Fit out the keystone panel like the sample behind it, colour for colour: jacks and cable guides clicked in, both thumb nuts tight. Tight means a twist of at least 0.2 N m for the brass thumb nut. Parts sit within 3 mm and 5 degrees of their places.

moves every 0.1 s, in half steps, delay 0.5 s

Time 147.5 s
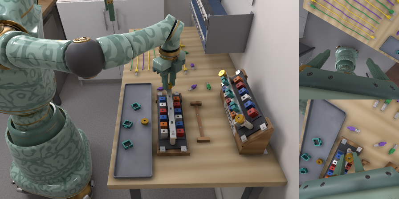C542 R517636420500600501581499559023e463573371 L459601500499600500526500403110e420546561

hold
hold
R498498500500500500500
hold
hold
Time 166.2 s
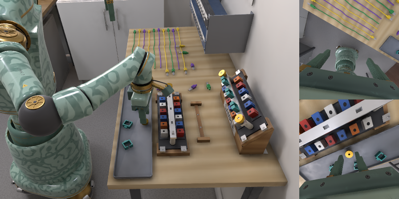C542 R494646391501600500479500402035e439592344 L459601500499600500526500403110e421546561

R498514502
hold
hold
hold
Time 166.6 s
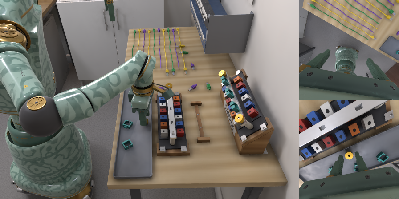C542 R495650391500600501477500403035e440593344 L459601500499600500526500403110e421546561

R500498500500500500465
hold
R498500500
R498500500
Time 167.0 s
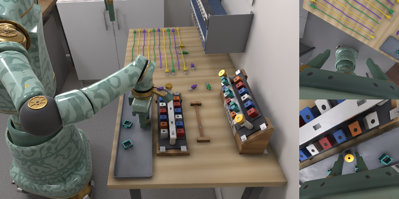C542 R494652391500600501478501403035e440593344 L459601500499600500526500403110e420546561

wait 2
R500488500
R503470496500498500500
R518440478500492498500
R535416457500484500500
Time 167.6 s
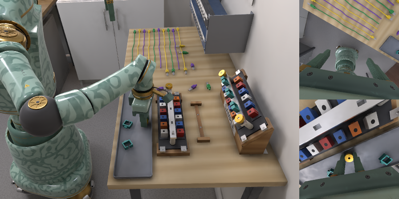C542 R494652391500600501478501403023e440593344 L459601500499600500526500403110e421546561

R558410430500474500500
R573420412500466500500
R575448409498466498500
R567476420498470498500
R543494448498480498500
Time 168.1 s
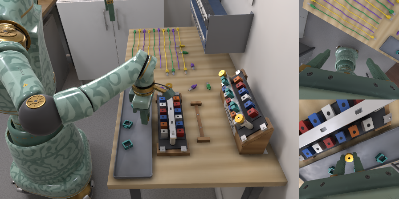C542 R496646389500600501480501402023e439591343 L459601500499600500526500403110e421546561

R520502477498490498500
R505508493
R500514498
R498514500
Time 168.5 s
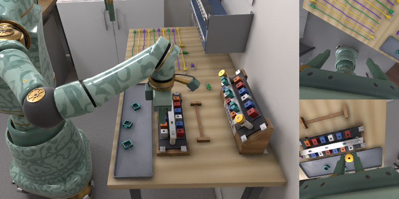C542 R510630372500600501502501400023e443588346 L459601500499600500526500403110e420546561

R498510500
hold
R500500500
hold
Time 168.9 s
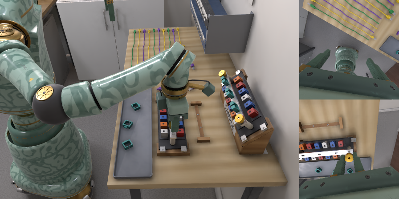C542 R516630365501600501512501401023e446589349 L459601500499600500526500403110e420546561

hold
R500500500
R500502500
R500504500
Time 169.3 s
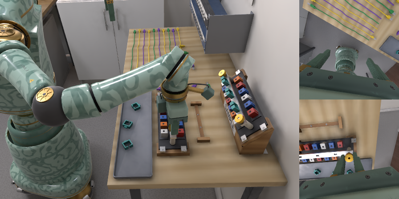C542 R516632365501600501512501401023e446590348 L459601500499600500526500403110e420546561

R500506502498500500500
R498508502
R498510502
R500510500
R500508500
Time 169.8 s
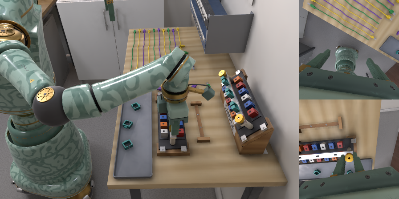C542 R516633365501600501512501401023e446590349 L459601500499600500526500403110e421546561

hold
R500502500
hold
hold
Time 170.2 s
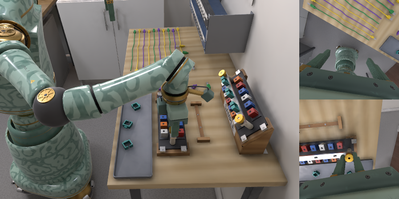C542 R516635365501600500512500401023e446591349 L459601500499600500526500403110e421546561

R500502500500524500500
R500500500500552500500
R500500500500578500500
R500500500500598498500
R498500500500606498500
R498500500500608500500
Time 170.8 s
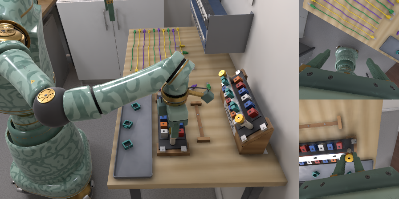C542 R516636365501600500512500401023e446591349 L459601500499600500526500403110e421546561

R498500500500608500500
R498500500500608500500e498486498
R498500500500608500500
R498500500500610498500
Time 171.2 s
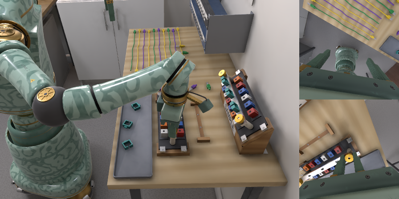C542 R516636365501600500459500409023e446590348 L459601500499600500526500403110e421546561

R500500502500608500500
R500500502500608500500
R500500502500608498500
R500500500500608500500
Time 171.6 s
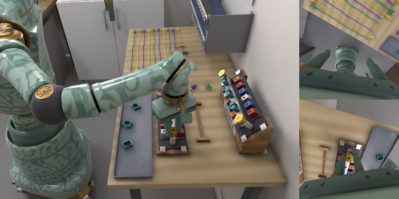C542 R516636365500600500406500466023e446588348 L459601500499600500526500403110e421546561

R500500500500608500500
R500500502498608498500
R500500502498608500500
R500500500500608500500
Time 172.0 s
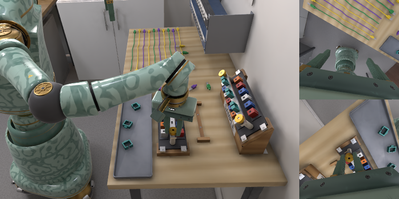C542 R516636365500600500410500544023e446587348 L459601500499600500526500403110e421546561

R500500500500608498500e498488498
R500500500500608500500
R500500500500608500500
R500500500498608498500
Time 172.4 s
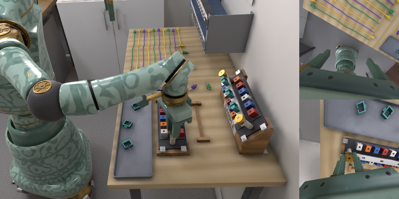C542 R516636365500600500470500595023e445586348 L459601500499600500526500403110e420546561

R500500500498608500500
R500500500500606500500
R500500500500594498500
R500500500500574500500
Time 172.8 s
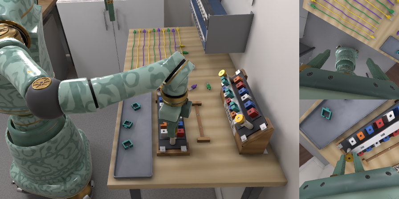C542 R516636365500600501547499588023e445584348 L459601500499600500526500403110e421546561

R500500500500542500500
hold
hold
hold
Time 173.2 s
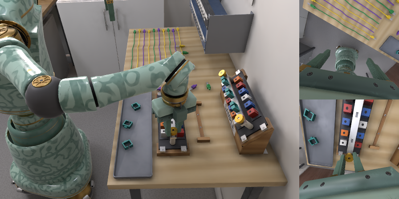C542 R516636365500600501596500528023e445583348 L459601500499600500526500403110e421546561

R500500500500500500510
R500500500500500500509
hold
hold
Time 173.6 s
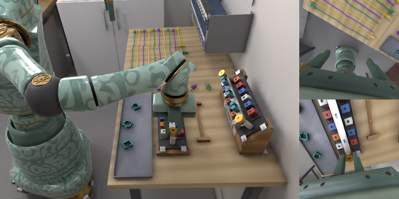C542 R516636365500600501600500493023e446582348 L459601500499600500526500403110e421546561

R498498500
R498498498
R498498498500488500500
R498498500500466500500
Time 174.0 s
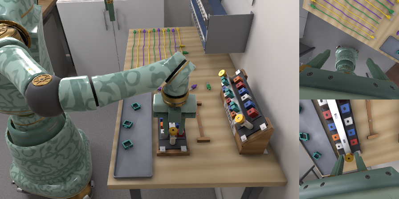C542 R516636365500600501600500493032e446582348 L459601500499600500526500403110e421546561

R500500500500438500500
R500500500500414500500e498500500
R498498500500400500500
R498498500500396500500
R498500500500396500500
R500500500500396500500
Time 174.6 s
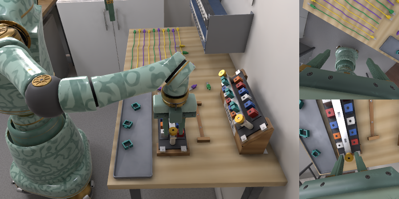C542 R516636365500600501600500504032e445582348 L459601500499600500526500403110e421546561

R500498500500396500500
R500498500500396500500
R498500502500396500500
R498500502500396500500
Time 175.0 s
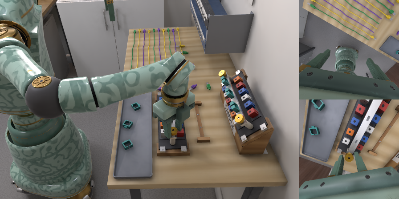C542 R516636365500600500574499568032e445583348 L459601500499600500526500403110e421546561

R498498500500398500500e500500500
R500498500500396500500
R500498500500396500500
R498500500500396500500
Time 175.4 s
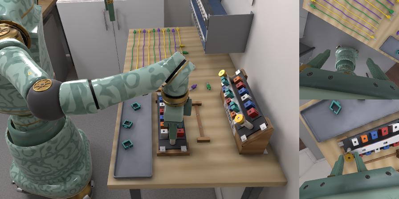C542 R516636365501600500505500600032e445585348 L459601500499600500526500403110e421546561

R500500500500396500500
R500498500500396500500
R498498500500396500500
R498498500500396500500
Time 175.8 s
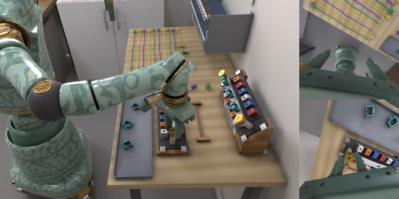C542 R516636365501600501434500575032e445586348 L459601500499600500526500403110e420546561

R498498500500396500500
R500500500500398500500e498500500
R500500500500398500500
R498498500500396500500
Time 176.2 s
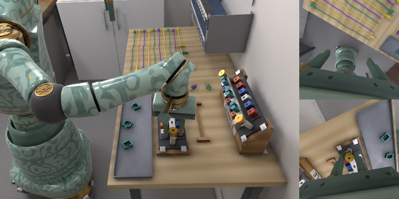C542 R516636365500600501400500508032e446588348 L459601500499600500526500403110e421546561

R498498500500396500500
R498498500500396500500
R500498502500396500500
R500500502500396500500
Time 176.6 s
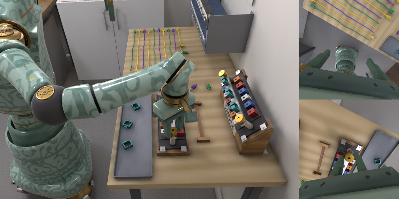C542 R516636365500600501423500436032e446589348 L459601500499600500526500403110e421546561

R500500500500404500500
R498498500500418500500
R498498500500444500500
R500498500502474500500
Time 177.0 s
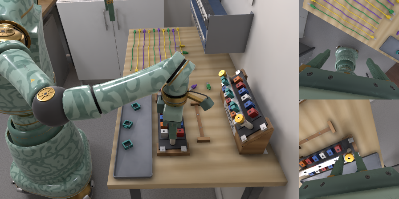C542 R516636365500600500490500401032e446591348 L459601500499600500526500403110e421546561

R500500500
hold
R498498500498502500468
R498498500
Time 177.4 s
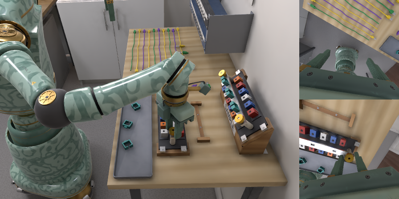C542 R516636365500600500557500418032e446593349 L459601500499600500526500403110e421546561

hold
hold
R498498500500512500500
R498498500500534498500
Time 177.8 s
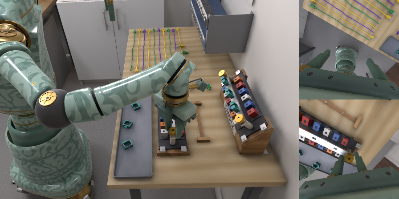C542 R516636365500600501566500425032e446593349 L459601500499600500526500403110e421546561

R498498500500562498500
R498498500500586500500
R498498500500600500500
R498498500500604500500
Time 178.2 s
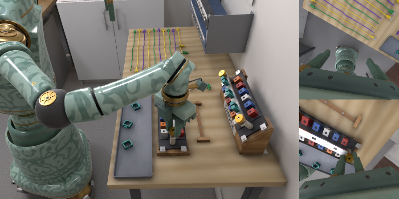C542 R516636365500600500565500424023e446593349 L459601500499600500526500403110e421546561

R498498500500604500500e498486498
R498498502500604500500
R498498502500604500500
R498498502500604500500
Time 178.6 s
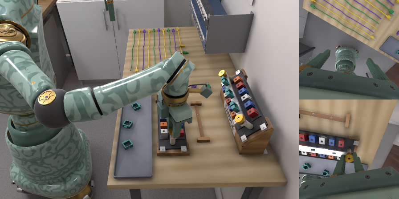C542 R516636365500600500529500404023e446592349 L459601500499600500526500403110e421546561

R498498502500604500500
R498498502500604500500
R498498502498604500500
R500498502498604500500
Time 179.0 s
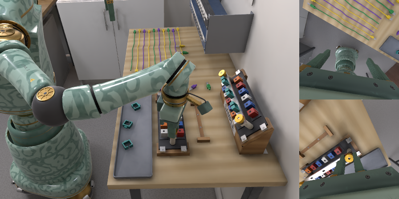C542 R516636365500600500453501412023e446590348 L459601500499600500526500403110e420546561

R500498502500604500500
R500498502500604500500
R500498502500604500500
R500498502500604498500e500486498
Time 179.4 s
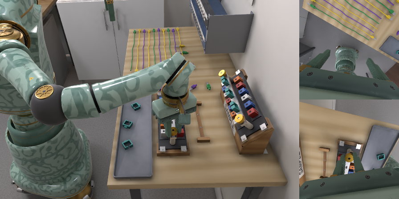C542 R516636365500600501405501469023e446588348 L459601500499600500525500403110e421546561

R502498502500604498500
R502498502500604500500
R502498500500604500500
R502498500498604498500
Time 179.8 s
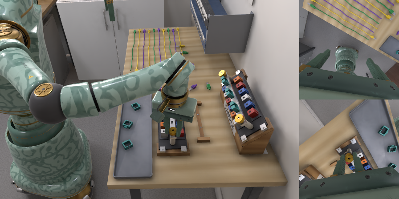C542 R516636365500600500411500545023e446587348 L459601500499600500525500403110e421546561

R502498500498604498500
R502498500500604500500
R502498500500604500500
R502498498498604500500
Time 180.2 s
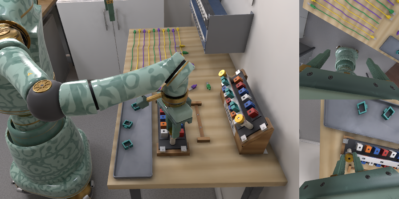C542 R516636365500600501467499595023e445585348 L459601500499600500526500403110e421546561

R502498498498604500500
R502498498498604500500
R500498498498596500500e498488500
R500498498498582500500
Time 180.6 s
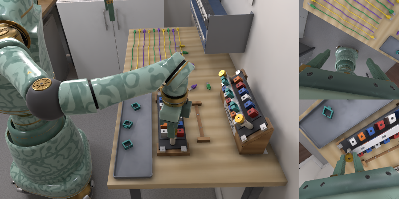C542 R516636365500600501543499590023e445584348 L459601500499600500526500403110e420546561

R500498498498556500500
R500498498498526500500
hold
hold
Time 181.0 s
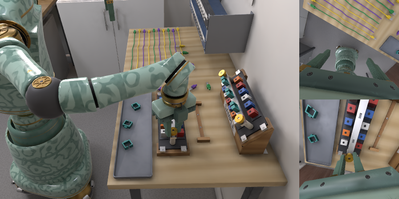C542 R516636365500600501594499535023e445583348 L459601500499600500526500403110e420546561

R500496498498498500510
R500496498498498500509
hold
R498500500
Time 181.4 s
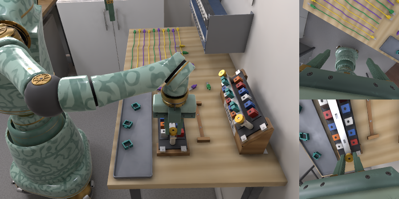C542 R516636365500600501600500493023e445582348 L459601500499600500526500403110e421546561

R498500500500496500500
R498500500500476500500
R500500500500452500500
R500500500500426500500
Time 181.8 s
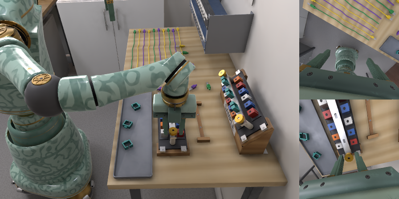C542 R516636365500600500600500493032e445582348 L459601500499600500526500403110e421546561

R498500500500406500500
R498498500500398500500
R498498500500396500500
R500498500500396500500
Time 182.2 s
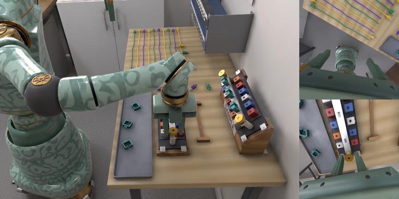C542 R516636365501600500600499505032e445582348 L459601500499600500526500403110e421546561

R500500500500396500500
R498500502500396502500e502500502
R498498502500396502500
R500498500500396500500
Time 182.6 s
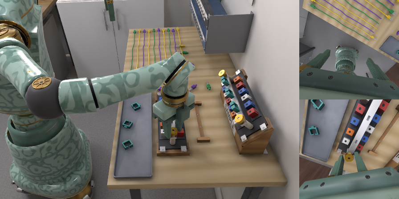C542 R516636365501600500574499567032e445583348 L459601500499600500526500403110e421546561

R500500500500396500500
R500498500500396500500
R498498500500396500500
R498498500500398500500
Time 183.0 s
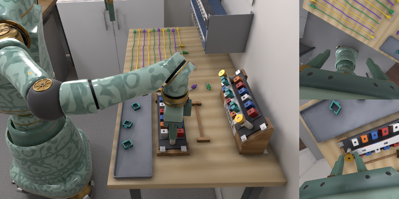C542 R516636365500600500506500600032e445585348 L459601500499600500526500403110e420546561

R498500500500396500500
R498500500500396500500
R500498500500396500500e500500500
R500498500500396500500
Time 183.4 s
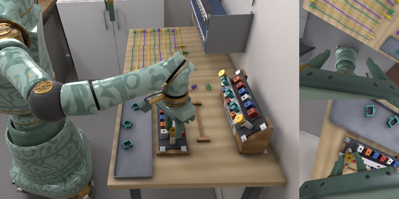C542 R516636365500600500434500575032e446586348 L459601500499600500526500403110e421546561

R500498500500396500500
R498500500500396500500
R498498500500396500500
R498498500500396500500
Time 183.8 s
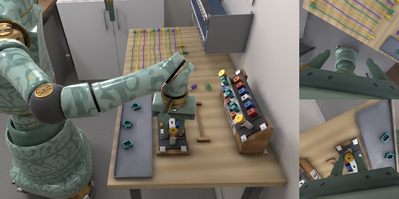C542 R516636365500600500400500508032e446588348 L459601500499600500526500403110e420546561

R500500500500396500500
R500500500500396500500
R498500502500398500500
R498498502500396500500
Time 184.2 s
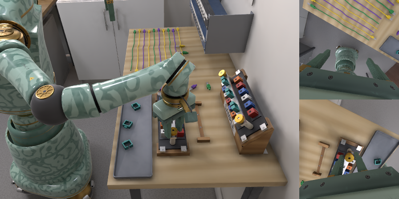C542 R516636365500600500423500436032e446589348 L459601500499600500526500403110e421546561

R500498500500398500500
R500498500500412500500e500500500
R498498500500430500468
R498498500500460500500
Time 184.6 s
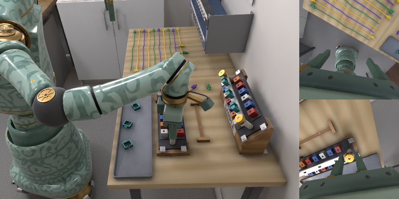C542 R516636365500600500490500400032e446591349 L459601500499600500526500403110e420546561

R498500500500486500500
hold
R498500500500504500500
R498500500500524500500
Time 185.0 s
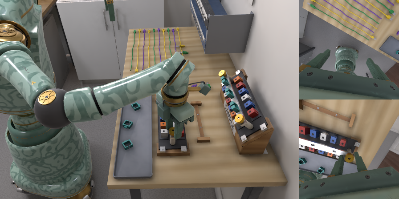C542 R516636365501600500556500417030e446592349 L459601500499600500526500403110e421546561

R498500500500548500500
R498500500500574500500
R498500500500594500500
R498500500500602500500
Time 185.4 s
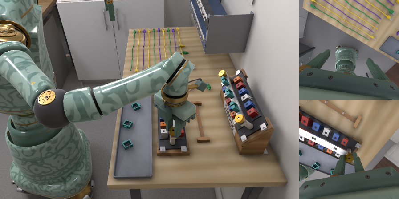C542 R516636365501600500565500424023e446592349 L459601500499600500526500403110e421546561

R498500500500604500500
R498500500500604500500
R498500502500604500500
R498498502500604500500
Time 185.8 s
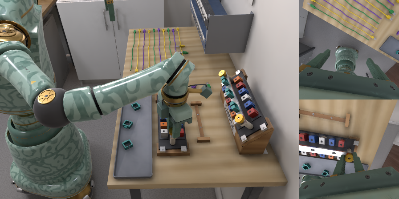C542 R516636365501600500529500404023e446592349 L459601500499600500526500403110e421546561

R498498502500604500500
R498498502500604500500
R498498502500604500500
R500498502498604500500e500486500
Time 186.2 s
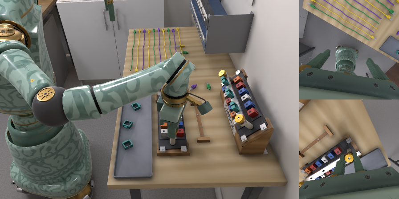C542 R516636365500600500454500411023e446590348 L459601500499600500526500403110e421546561

R500498502498604500500
R500498502500604498500
R500498502500606498500
R500498502500604498500
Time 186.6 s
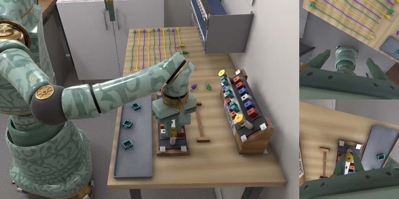C542 R516636365500600501405500469023e446589348 L459601500499600500525500403110e421546561

R500498502500604498500
R502498502500604498500
R502498502498604500500
R502498500498604500500
